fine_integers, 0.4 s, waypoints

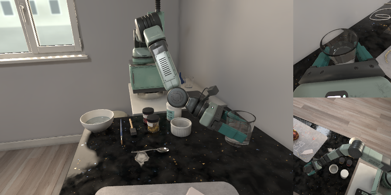R 698 185 114, 57 75 -34, 80 -60 0, 79. Camera 1116 -165 416, -93 12 -36, 14 99 -4
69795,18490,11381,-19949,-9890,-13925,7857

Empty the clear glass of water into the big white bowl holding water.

68945,14494,12241,-20101,-9713,-14037,6886
